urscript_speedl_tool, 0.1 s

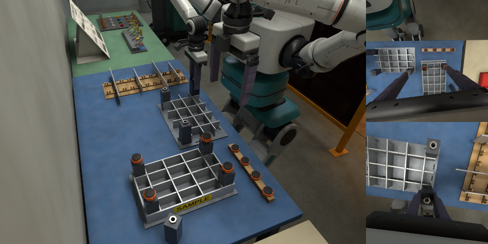R 50 598 969, 0 100 0, -36 0 93, 35. L 126 388 607, 0 100 0, 48 0 -88, 128. Base. Camera 687, 0 64 76, 100 0 0

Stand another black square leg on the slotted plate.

speedl(in_tool([0.001, 0.006, 0.028, 0.00, 0.00, 0.00]), a=5) # right
rq_move(255) # right
speedl(in_tool([0.000, 0.000, 0.000, 0.00, 0.00, 0.00]), a=5) # left
rq_move(0) # left
set_base([0.000, 0.000, 0.00])
